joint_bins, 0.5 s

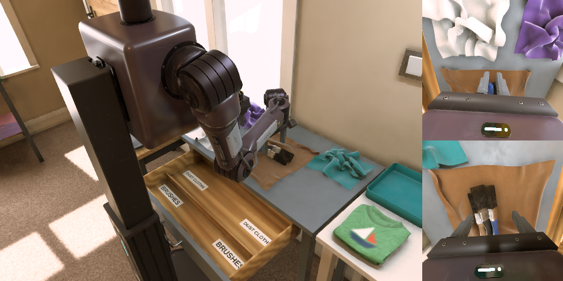R joints 12 -7 -16 82 -34 -96 -39, 475 -41 866, 0 0 -100, -100 0 0, 88. L joints 1 -2 -6 99 -27 -94 -58, 465 146 881, 11 0 -99, 99 -1 11, 16. Torso joints 847. Base. Camera -245 -682 1613, 45 67 -59, 78 -61 -10

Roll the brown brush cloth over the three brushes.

148 127 122 96 135 143 129 204 132 127 130 124 128 128 126 37 128 128 128 128
